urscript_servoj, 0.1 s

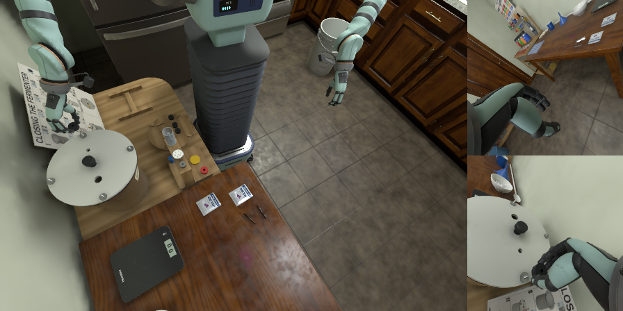R joints 47 125 -91 112 59 -25 87, 269 -633 281, 0 0 -100, 74 -68 0, 20, tips 13 21 105, 18 53 106, 3 54 105. L joints 62 86 -87 125 49 -44 78, 411 288 223, 0 0 -100, -97 26 0, 32, tips 13 -17 104, 17 -61 105, 3 -62 105. Torso joints 356. Base. Camera 788 -346 868, -38 23 -90, 38 92 7
servoj([0.8120, 2.1893, -1.5882, 1.9546, 1.0289, -0.4364, 1.5252]) # right
rq_move(193) # right
set_thumb([0.013, 0.021, 0.105]) # right
set_index([0.018, 0.053, 0.106]) # right
set_middle([0.003, 0.054, 0.105]) # right
servoj([1.0833, 1.5062, -1.5257, 2.1833, 0.8591, -0.7764, 1.3629]) # left
rq_move(152) # left
set_thumb([0.013, -0.017, 0.104]) # left
set_index([0.017, -0.061, 0.105]) # left
set_middle([0.003, -0.062, 0.105]) # left
set_torso([0.356])
set_base([0.000, 0.000, 0.0000])

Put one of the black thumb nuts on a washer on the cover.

servoj([0.8187, 2.1788, -1.6136, 1.9447, 0.9909, -0.4037, 1.5518]) # right
rq_move(239) # right
set_thumb([0.015, 0.035, 0.101]) # right
set_index([0.018, 0.043, 0.103]) # right
set_middle([0.003, 0.050, 0.103]) # right
rq_move(151) # left
set_thumb([0.013, -0.016, 0.104]) # left
set_base([0.000, 0.000, -0.0001])
